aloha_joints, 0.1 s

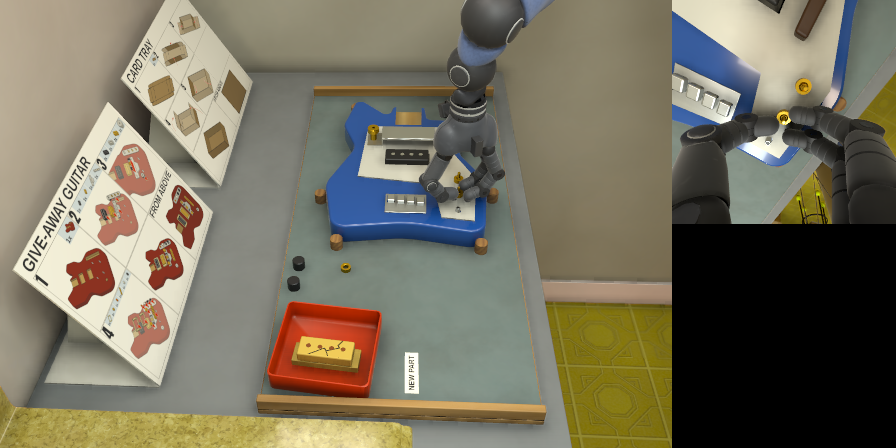R joints 124 42 -125 119 -69 16 -57, 671 -249 61, 0 0 -100, -77 -63 0, 6, tips 0 -17 158, 15 15 161, -15 9 159. Torso joints 548. Base. Camera 490 762 911, 29 -68 -67, -93 -35 -5
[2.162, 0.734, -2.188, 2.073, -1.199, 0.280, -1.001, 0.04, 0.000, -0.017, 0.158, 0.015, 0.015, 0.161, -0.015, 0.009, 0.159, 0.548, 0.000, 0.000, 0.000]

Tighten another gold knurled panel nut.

[2.145, 0.738, -2.165, 2.067, -1.214, 0.277, -0.586, 0.00, 0.000, -0.013, 0.156, 0.015, 0.010, 0.159, -0.015, 0.008, 0.158, 0.547, 0.000, 0.000, 0.000]
